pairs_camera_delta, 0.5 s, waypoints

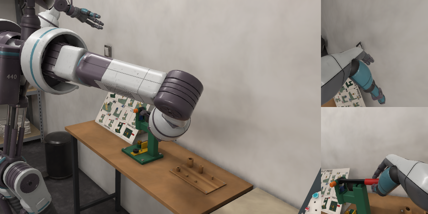R 16 65 1617, -24 27 93, 72 -59 35, 5, tips 17 41 152, 25 77 155, 9 56 79. L -373 -525 2017, 94 33 2, 6 -11 -99, 119, tips 21 14 152, 30 -130 154, 6 -130 154. Base. Camera 837, 5 -94 -33

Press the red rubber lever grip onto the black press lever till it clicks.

R: position x=+7 y=+5 z=-6 rotation rx=+0.1 ry=-0.3 rz=-0.2 grip=-5 thumb thumb_x=+8 thumb_y=+25 thumb_z=-9 index index_x=+3 index_y=-28 index_z=-11 middle middle_x=+0 middle_y=+0 middle_z=+0 | L: position x=-1 y=+0 z=+3 rotation rx=-0.1 ry=+0.0 rz=+0.0 thumb thumb_x=+0 thumb_y=+0 thumb_z=+0 middle middle_x=+0 middle_y=+0 middle_z=+0 | base forward=+0 left=+0 turn_left=+0.1
